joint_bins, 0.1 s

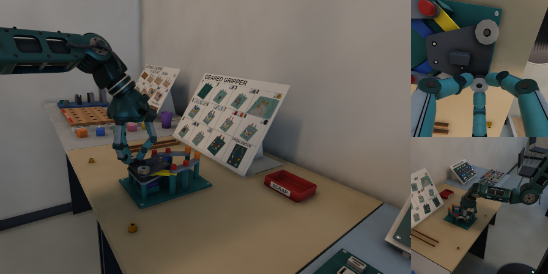R joints -6 11 81 -28 -62 -133, 502 -5 83, 1 0 -100, -83 56 -1, 21, tips 0 -19 152, 16 9 152, -16 9 152. Torso joints 833. Base. Camera 203 -489 318, 73 61 -31, 66 -75 7

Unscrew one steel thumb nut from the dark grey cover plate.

134 126 130 156 137 82 10 128 128 128 128 128 128 128 128 128 128 128 128 128
